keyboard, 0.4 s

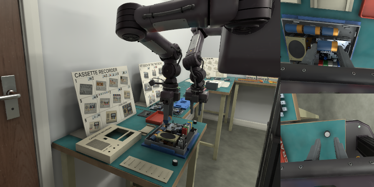R 313 332 964, 9 98 15, 87 0 -49, 30. L 138 299 811, 0 100 0, 49 0 87, 47. Base. Camera 1183, 1 24 97, 100 -3 0

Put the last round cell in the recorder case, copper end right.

L> d9 f20 w56 x10
